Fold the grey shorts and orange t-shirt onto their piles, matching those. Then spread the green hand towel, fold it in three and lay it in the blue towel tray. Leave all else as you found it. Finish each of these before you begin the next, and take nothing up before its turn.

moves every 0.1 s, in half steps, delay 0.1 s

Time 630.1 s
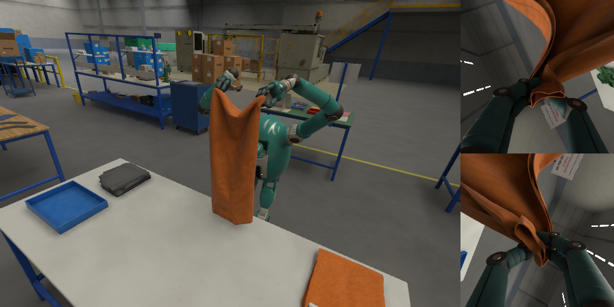C527 R488558507473526407532412466000t500496641i512506645m488505644e463597591 L534558480431526432545588488000t500508645i512498645m488497648e639578530

R506500538501500497500 L504500542502500503500
R506500538500500496500 L505502539
R506502538 L505502539503500501500
R507500540e486496520 L505500539503500501500e503504498
R508502542499498498500 L505500544501502502500
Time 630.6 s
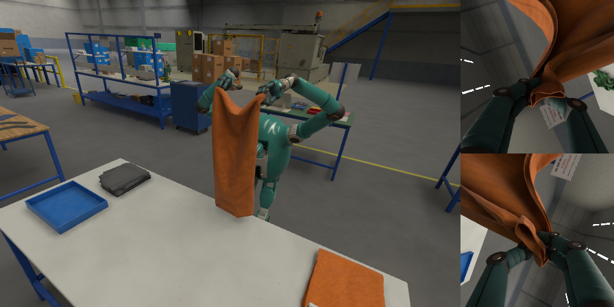C527 R490558518473526407530411466000t500496641i512506645m488505644e459597595 L535558491431526433544589490000t500508645i512498645m488497648e641579530

R507502543502496499500 L505504544500504500500
R508504544502496499500 L506504545500504500500
R509502546500496500500 L507504547500504500500
R509506546500496500500e481494527 L507504547502504499500e505506497
R508508544500496500500e478488541 L507506547502504499500
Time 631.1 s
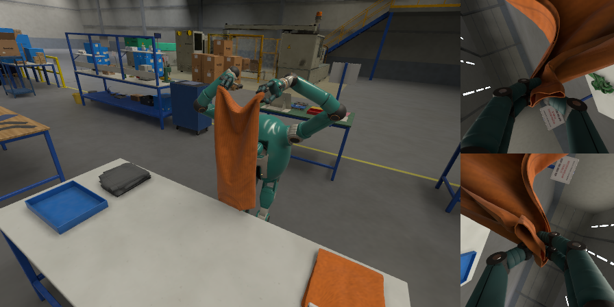C527 R492559530477526406530410468000t500496641i512506644m488505644e455596600 L537559503429526435543590488000t500508645i512498645m488497648e643580531

R508508542500496500500e480486545 L505508544500504500500
R508506542500496500500e482488544 L507506543498506501500
R507510535502496499500e486494532 L505508536500506500500
R505514527502496499500e486504520 L505512527
R504514519502496499500 L502514520502504499500
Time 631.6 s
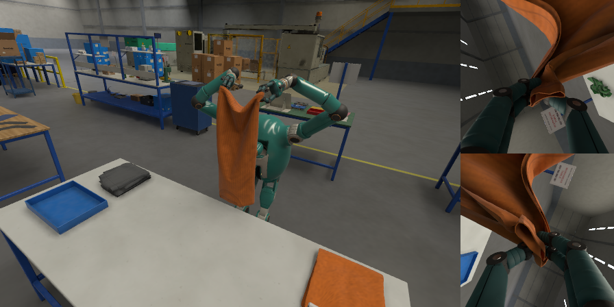C527 R494561540480526406532410469000t500496641i512506644m488505644e450594610 L538561514426526438543589487000t500508645i512498645m488497648e646580532

R501516513502496499500 L502518515
R503524512502496499500 L503524512502502499500
R502534511 L502534511502502499500
R501542509503498501500 L501542509502504499500
R501546509504498500500 L501546506
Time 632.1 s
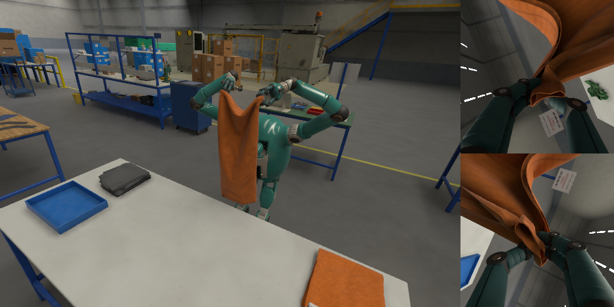C527 R495568544483527405532411469000t500496641i512506644m488505644e447599612 L539568518425527440543589487000t500508645i512498645m488497648e649582531

R501546506503498498500 L501546506501502497500
R500544504502498499500 L500544504501502497500
R498540501503498501500 L498540501503502498500
R497534495504500500500 L495534496502500496500
R492530486505502497500 L492530486502498496500
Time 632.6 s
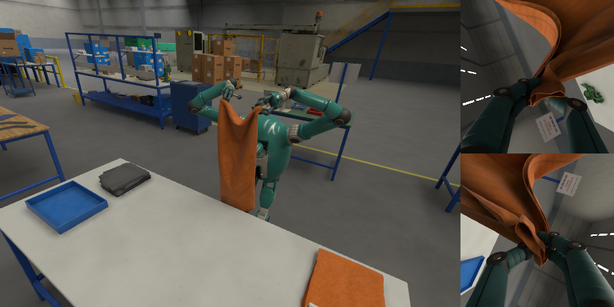C527 R495580545485530406533412467000t500496641i512506644m488505644e443605613 L539580519424530442544589487000t500508645i512499645m488497648e650586530

R487526478503502498500 L487528478502498496500
R482526469504502500500 L482526469502498496500
R479524466504504500500 L479524466502496496500
R479522466506504499500 L479522466504496495500
R482518469506504499500 L481520467505496497500e483496494
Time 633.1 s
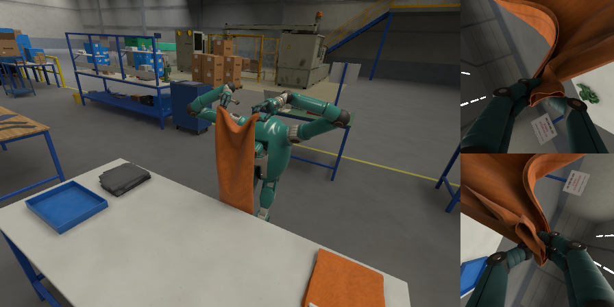C527 R490587538482534408531413462000t500496641i512506644m488505644e442609612 L535587512427534441548587491000t500508645i512498645m488497648e646586526

R483516471504504500500 L480516470505496497500
R483516471504504500500 L483516471504496495500
R483516468505504497500 L482516469504496495500
R482516466505504497500 L482516469502496496500
R481514467506504499500 L481514467504496495500
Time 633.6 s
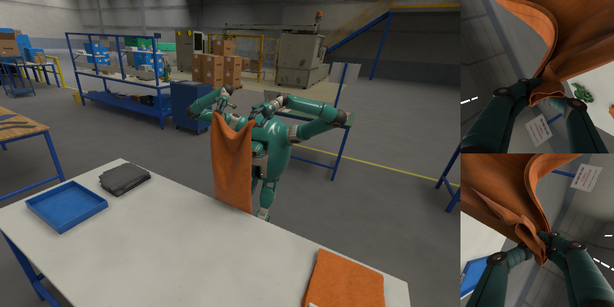C527 R486592530480539410528414456000t500496641i512506644m488505644e443612608 L530592503431539440552585496000t500508645i512498645m488497648e641586524

R481512467506504499500 L481512467504496495500
R481510467506504499500 L481512467504496495500
R481512467506504499500 L481512467504496495500
R482508469506504499500 L482508469504496495500
R483506471 L481506472502496496500
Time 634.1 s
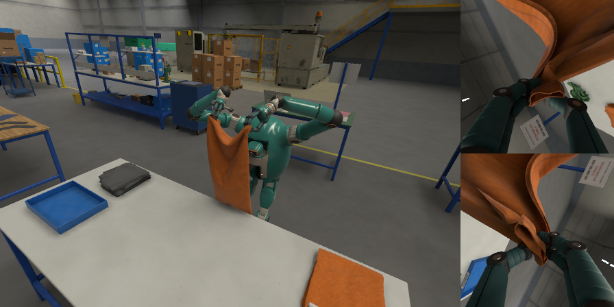C527 R480596521477545414525417450000t500496641i512506645m488505644e444613605 L524596494435545439556583501000t500508645i512498645m488497648e634586521

R487504478502502499500 L487504478502498499500
R491504485502502499500 L491504485502498499500e489494502
R496500493502502499500 L496500493e495494503
L499498498
hold
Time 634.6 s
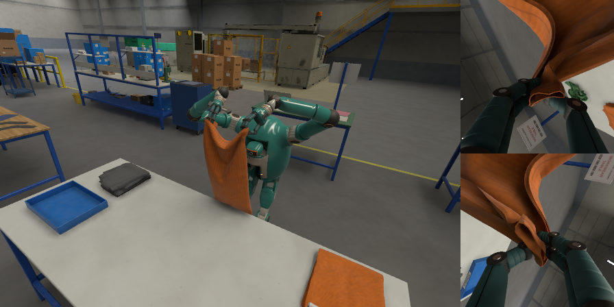C527 R477597516476547415524418448000t500496641i512506645m488505644e445614603 L522596490437547438557582504000t500508645i512498645m488497648e631585521

hold
hold
hold
hold
hold
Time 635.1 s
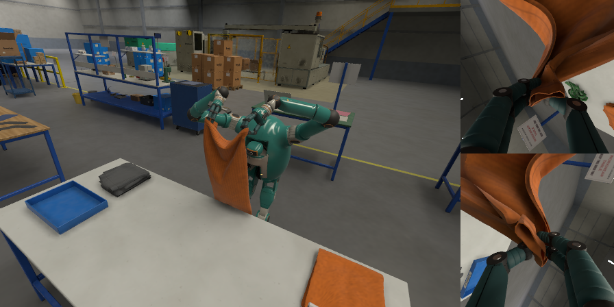C527 R477597516476547415524418448000t500496641i512506645m488505644e445614603 L522597490437547438557582504000t500508645i512498645m488497648e631585521

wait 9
R497502495 L497502495502500499500
R493504488503500501500 L493504488
R488508479504500500500 L489508481502500496500
R487508475503500498500 L486510476502500496500
R484512473506500499500 L484512473504500495500
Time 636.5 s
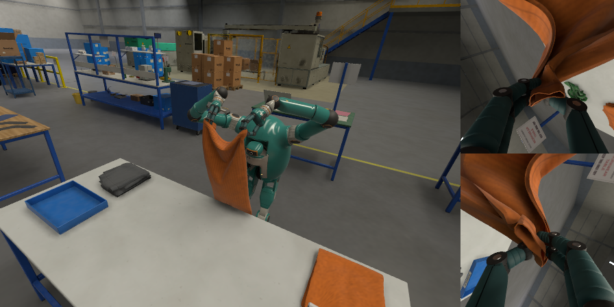C527 R475598512476549416523419446000t500496641i512506645m488505644e446614601 L519598486438549439559581505000t500508645i512498645m488497648e628586520

R483514471506500499500 L483514471504500495500
R482514469506498499500 L483516471504500495500
R482516469 L483518471
R484518473503500498500 L484518473503500498500
R485520474504500500500e505502492 L485520474505500497500
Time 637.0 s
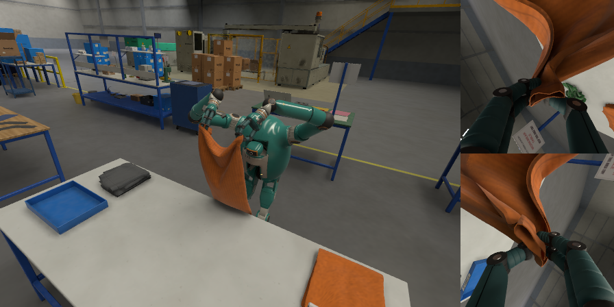C527 R470603504477554419523422442000t500496641i512506645m488505644e447616598 L515603478440554441562578508000t500508645i512498645m488497648e623588517

R485520474504500500500e504502495 L485520474502500496500
R485522474503500498500t500520488m500482490 L485522474501500497500
R485526474503500498500 L485526474503500498500
R485526474 L486528473503500498500
R486526476502500499500 L486526476502500496500
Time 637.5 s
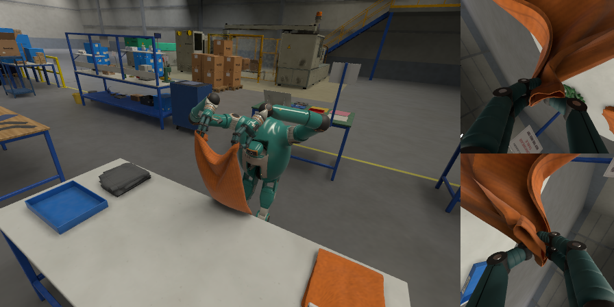C527 R466609497478557421522424439000t500497641i512506645m488505645e448618596 L511609471441557443564576510000t500508645i512498645m488497648e617591515

R487528478503500498500 L487528478
R487528478504500500500 L487528478502500499500e483508494
R486528476504500500500 L487528478503500498500e483510494
R487528478 L487528478e483510494
R487528478503502498500 L487530478503500498500
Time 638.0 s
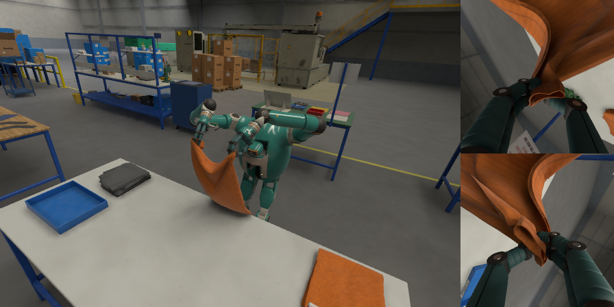C527 R463617491479560423522426436000t500497641i512506645m488505645e449622593 L507617465443560444566574512000t500508645i512498645m488497648e612594513

R487528478 L487530478502500496500
R487528478504500500500 L487528478
R487530478 L487528478501500497500
R487528478503500498500 L487528478502500496500
R487528478503500498500 L487528478503500498500
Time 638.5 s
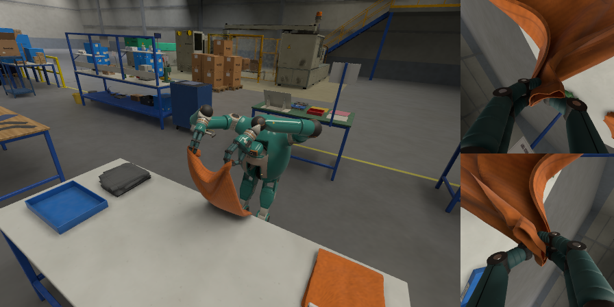C527 R459625485479563425520428434000t500497641i512506645m488505645e451625590 L503625459445563446568572514000t500508645i512498645m488497648e607598511

R488528479 L488530479503500498500
R488528479503500501500 L489530478503500498500
R488530479504500500500 L488528479502500496500
R489528481503500498500 L489526481
R490524483503500498500 L488526484502500499500
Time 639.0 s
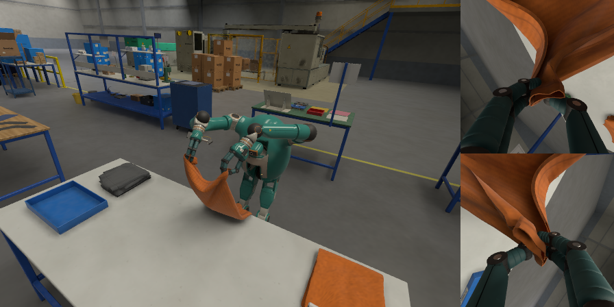C527 R456633479480566427520430431000t500497641i512506645m488505645e454628587 L500633453446566448570570515000t500508645i512498645m488497648e601603509

R492518486 L492520486502500499500
R497512490 L495514491
R498506497 L498506497
hold
hold
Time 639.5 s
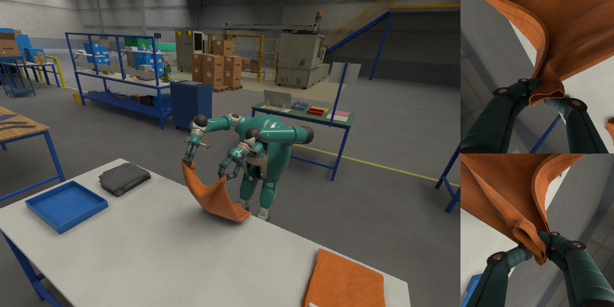C527 R454636477480567428520431430000t500497641i512506645m488505645e455629586 L498636451446567448570569516000t500508645i512498645m488497648e599605509

hold
hold
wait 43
R499500498
R495498496 L500498496
R493496492497500502500 L497496490498500504500
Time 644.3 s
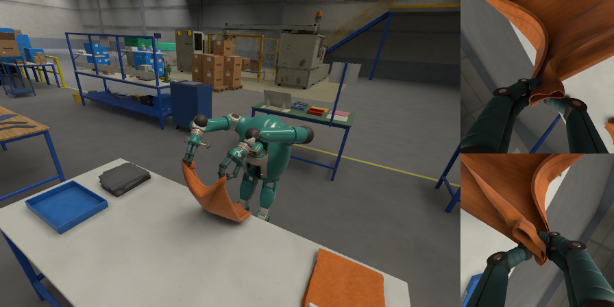C527 R454636477480567428520431430000t500497641i512506645m488505645e455628586 L498636451446567448570569516000t500508645i512498645m488497648e599605509

R493494488492500502500 L494494485494500506500
R488494484489500502500 L491492482491498508500e496498500
R486492480486502504500 L489492478490498511500e496500500
R483492480484502505500 L487490475490500511500
R485492479486500504500 L489492474490500511500
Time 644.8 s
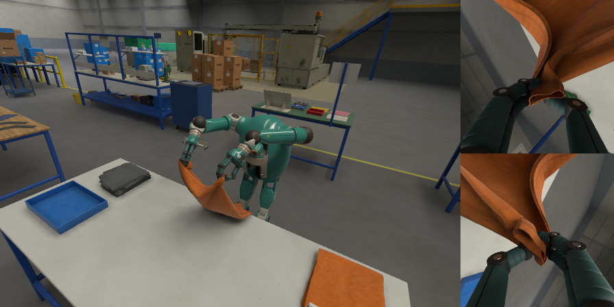C527 R451633472477558422522424438000t500497641i512506645m488505645e455630586 L496633445442558443565575511000t500508645i512498645m488497648e598606509

R484496477486500504500 L487496475490500511500
R484494477484500505500 L489496474488500512500
R482494478484500505500 L489494474488500512500
R482496478484500505500t500520487 L489496474488500512500
R482498478483500503500 L488496477488500512500
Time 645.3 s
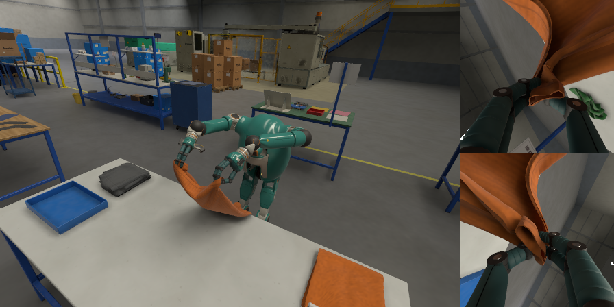C527 R446632466476546414525418449000t500497641i512506645m488505645e456633585 L492632438436546438557582503000t500508645i512498645m488497648e596610508

R483498480486500504500 L488498477490500511500
R487496482486500504500 L490500480490500511500
R492498486488500503500 L492500484491500508500
R494500490492500502500 L496500489494500506500
hold
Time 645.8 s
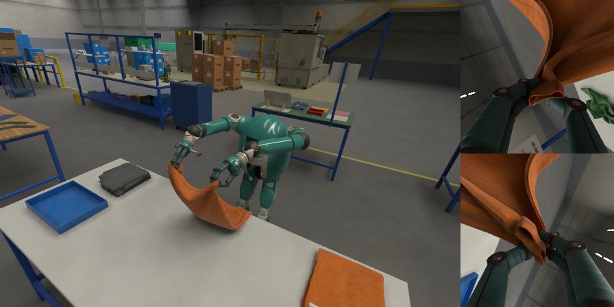C527 R443631461475535410527413458000t500496641i512506645m488505644e456636584 L490631433433535435550587496000t500508645i512498645m488497648e595613507

R499500498
hold
L500500500
hold
hold
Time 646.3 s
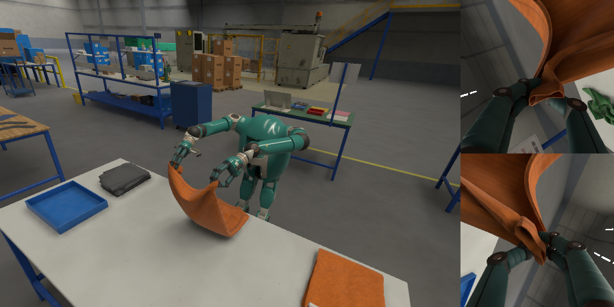C527 R443631461475535410528413459000t500496641i512506645m488505644e456636584 L490631433433535435549587496000t500508645i512498645m488497648e595613507

hold
hold
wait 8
R503494505 L503494505
R506488510 L506488510
R510480517502500499500 L509480518502500499500e516476504
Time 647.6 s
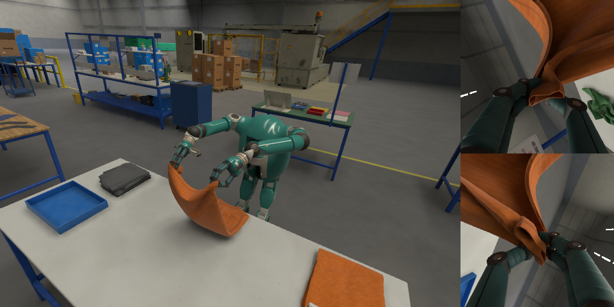C527 R443631462474535410528413459000t500496641i512506645m488505644e456636585 L490631434433535435549587496000t500508645i512498645m488497648e596612507

R516478523e487484513 L512476523
R518472526502500499500e486482515 L513470530502500499500
R519468528502500499500 L516466530502500499500
R522470529503500498500 L517472532502500496500
R520468530 L516470530
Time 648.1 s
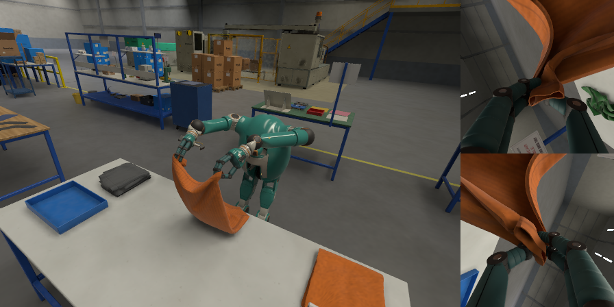C527 R447624468475537411527414457000t500496641i512506645m488505644e452632588 L494624441434537435551586497000t500508645i512498645m488497648e602605508

R520468530503500498500 L515466533502500499500
R518470531 L515468533503500498500
R520470530503500501500 L517468532
R518470531503500501500 L517470532
R518470531503500498500 L518468531502500499500
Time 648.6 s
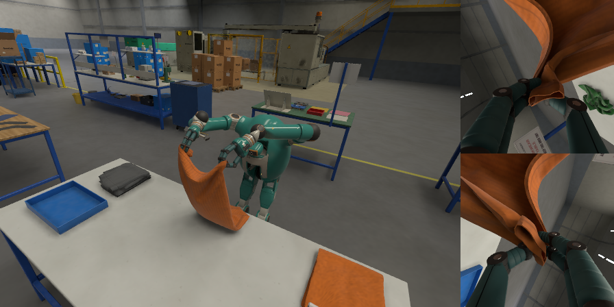C527 R453616476475539412526415455000t500496641i512506645m488505644e450628592 L498615449434539436552585499000t500508645i512498645m488497648e608600510

R520470530 L518470531502500496500
R518470531 L518470531
R518470531 L517470532
R518470531 L518468531e522476513
R518468531 L518470531
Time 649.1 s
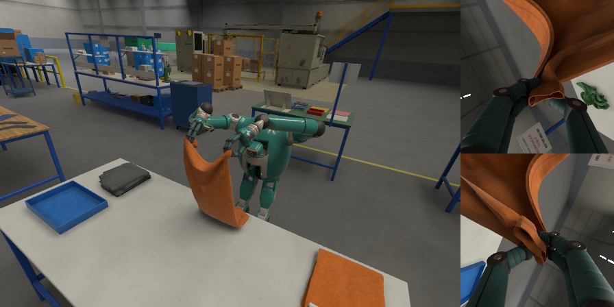C527 R458607485475540412526415454000t500496641i512506645m488505645e448624595 L503607458435541436553585499000t500508645i512498645m488497648e614594513

R519470533 L518468531
R519470533 L518468531
R518470531 L518470531
R518470531 L519470533
R519472533e498474513 L518470534
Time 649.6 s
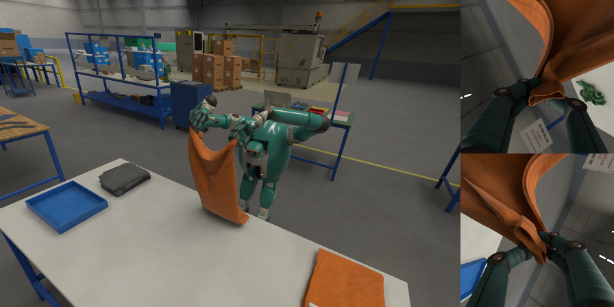C527 R463599494475540412525415454000t500496641i512506645m488505645e447619597 L509599466435541436553584500000t500508645i512498645m488497648e619590515

R519470533 L519472533
R519470533 L519472533
R521476532 L519474533
R521474532 L519474533501500502500
R521476534 L519474533
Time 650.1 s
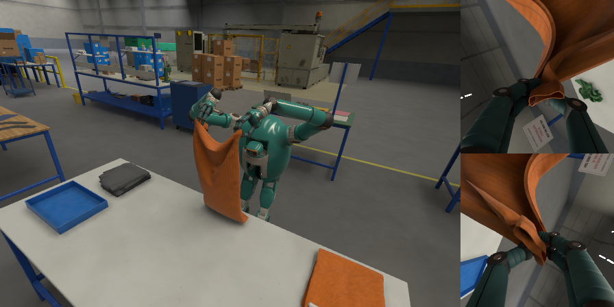C527 R469592502475540412525415454000t500496641i512506645m488505645e447614600 L514591475435541436553585500000t500508645i512498645m488497648e624587518

R519476535 L519476535e519484517
R519476535 L520476537
R522478536 L523476538
R525470538e505472513 L524470539
R523478538503500501500 L523478538
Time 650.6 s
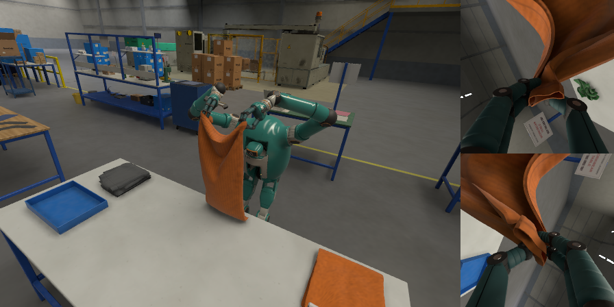C527 R474585512475540412525415454000t500496641i512506645m488505645e447609602 L520585485435540436553585500000t500508645i512498645m488497648e630583522

R523482538 L521482539
R522492536 L521490534
R522494536 L521494534
R523504538 L524506539
R524518539 L525516541
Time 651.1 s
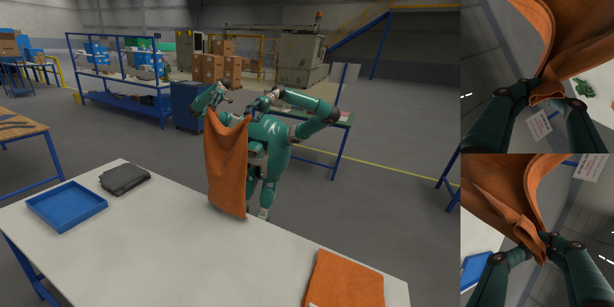C527 R480582522475541412526415453000t500496641i512506645m488505645e447606605 L525582495435541436553585500000t500508645i512498645m488497648e635582525

R517528529 L517526529
R508532514 L508532514
R498532497502500499500 L498534497501500497500
R491528485502500499500 L489530486
R489524481502500499500 L487524482502500499500
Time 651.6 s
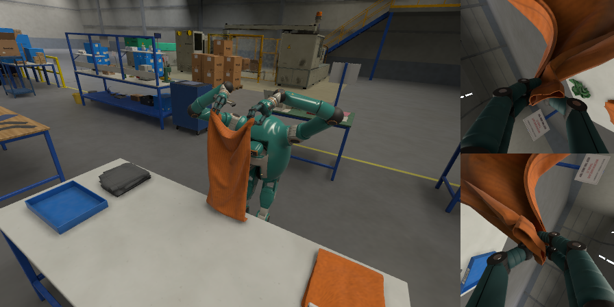C527 R483589527475541412525415453000t500496641i512506645m488505645e444610606 L528589500435541436554584500000t500508645i512498645m488497648e637584524

R490518483502500499500 L490518483502500499500
R494508490 L494508490
hold
hold
hold
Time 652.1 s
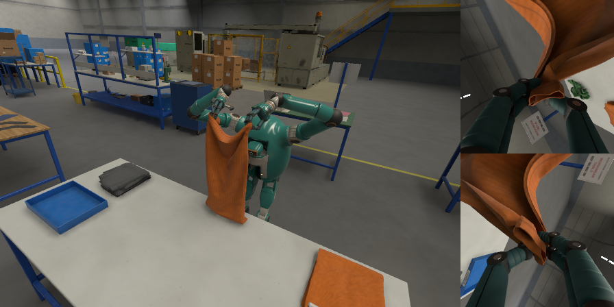C527 R481592524475542413525416452000t500496641i512506645m488505645e444612606 L526592497435542436554584501000t500508645i512498645m488497648e636585523

hold
hold
hold
R500500500
hold
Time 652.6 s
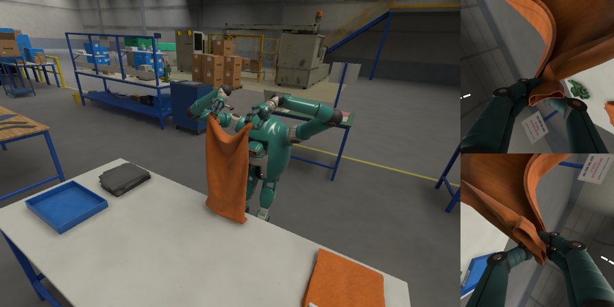C527 R481592524475542413525416452000t500496641i512506645m488505645e444612606 L526592497435542436554584501000t500508645i512498645m488497648e636585523

hold
hold
hold
hold
hold
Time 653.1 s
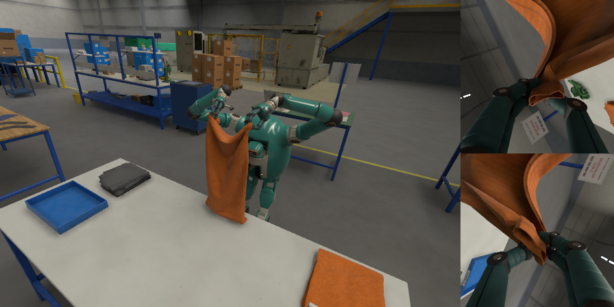C527 R481592524475542413525416452000t500496641i512506645m488505645e444612606 L526592497435542436554584501000t500508645i512498645m488497648e636585523

hold
hold
hold
hold
hold
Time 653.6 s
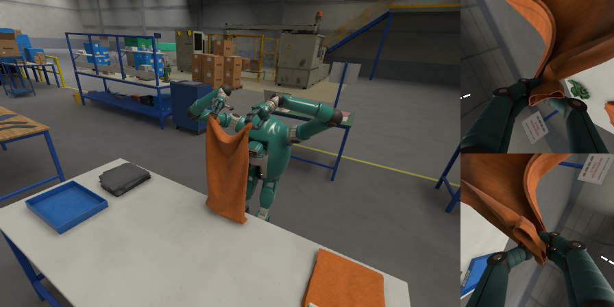C527 R481592524475542413525416452000t500496641i512506645m488505645e444612606 L526592497435542436554584501000t500508645i512498645m488497648e636585523

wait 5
R500492500 L502492499
R500482500498500501500 L502482499
R503472501497500502500 L501472502499500503500e504492507
R501466502496500500500 L501466502498500504500e502488511
R502460503494500501500 L503460501496500505500
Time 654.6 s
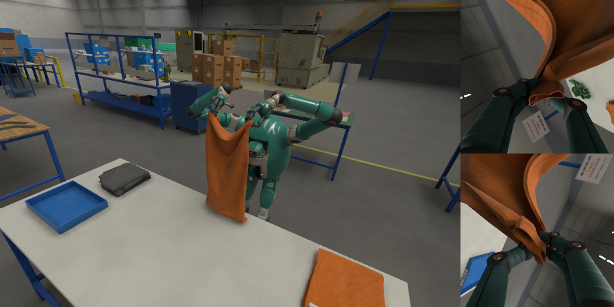C527 R481587524475540412526415454000t500496641i512506645m488505645e445609606 L527587497435541436553585500000t500508645i512498645m488497648e636583524

R501460502494500501500 L503458501496500505500
R502456503495500503500 L502454503496500505500
R502458503495500503500 L502458503495502503500
R503458505494500501500 L504458502495500503500
R503458505494500501500 L505458504496500505500
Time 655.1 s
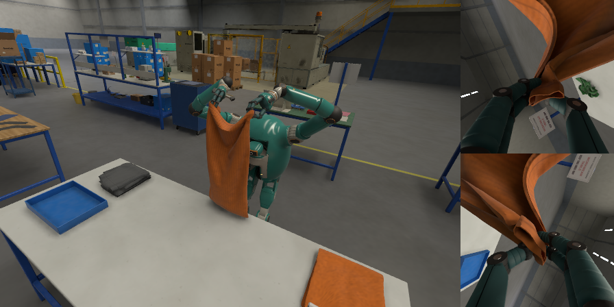C527 R482575524475535410527413458000t500496641i512506645m488505644e448604605 L527575497433536435550587496000t500508645i512498645m488497648e635581526

R504454507494500501500 L505456509496500505500
R506454510492500502500e511472507 L507454512496500505500
R510454517492500502500 L509452515494500506500
R512454521492500502500 L512454521494500506500
R513464522492500502500 L513466522494500506500
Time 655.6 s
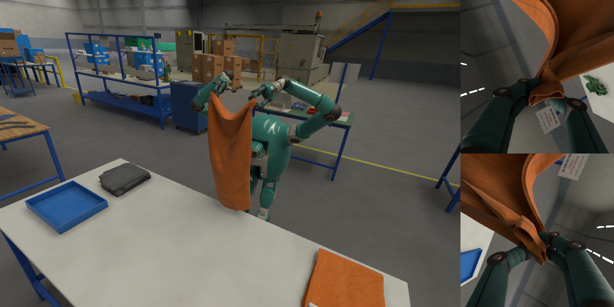C527 R484563528474529408529411464000t500496641i512506645m488505644e451597606 L529563501431530433546589492000t500508645i512498645m488497648e636578528

R515476526492500502500 L514476524496500505500
R517490529496498500500 L517486529498502504500e519496512
R522496536497494499500 L520494537499506503500e526500512
R525500541500492500500 L525500541498508501500
R527504542500492500500 L526504543500508500500
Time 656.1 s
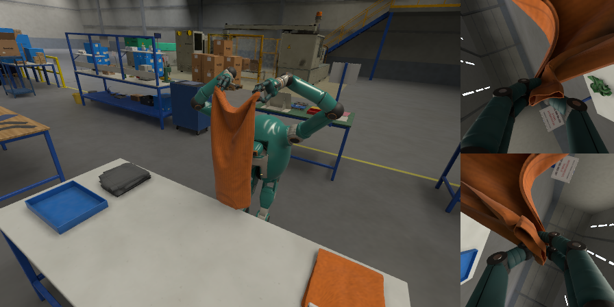C527 R489560537477526406531410468000t500496641i512506645m488505644e450596609 L534560510428526435543590488000t500508645i512498645m488497648e641578531

R525502538500492500500 L524502539500508500500e519512496
R517508529502492499500 L517508532502508499500e511514491
R512518521503494501500 L511518522502506499500e514512496
R508532514504496500500 L508530514502504496500e518512499
R506538510504496500500 L507538512502504496500
